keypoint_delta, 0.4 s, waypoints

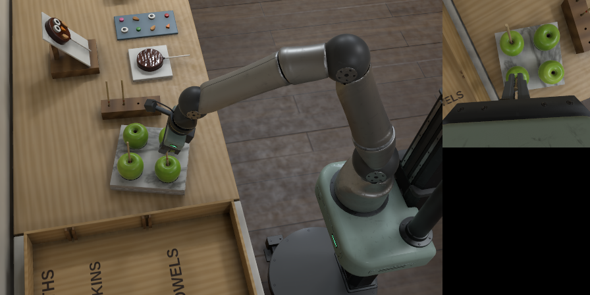R -83 1233 830, -35 93 5, 13 0 99, 5. Camera 1389, 5 83 56, 100 -6 0

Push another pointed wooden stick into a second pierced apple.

R501533500501501506499501496
